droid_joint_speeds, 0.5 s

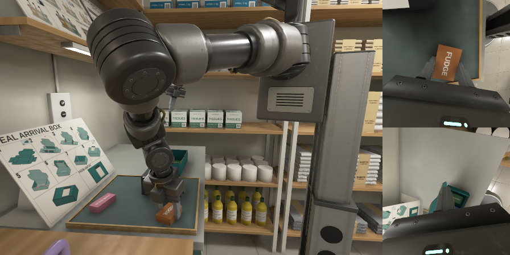R joints 113 18 -115 89 -70 3 24, 639 -187 298, 32 -7 -95, -67 -72 -17, 0. L joints 79 62 -122 118 -43 -13 -134, 353 338 30, 0 -25 -97, -100 1 0, 50. Torso joints 866. Base. Camera 68 820 396, 40 -90 -18, -91 -40 1

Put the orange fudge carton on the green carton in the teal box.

[0.01, 0.00, 0.00, 0.00, 0.00, 0.01, -0.01, 1.00, 0.43, 0.05, 0.02, 0.33, -0.34, 0.12, 0.46, 0.61, -0.004, 0.000, 0.000, 0.000]
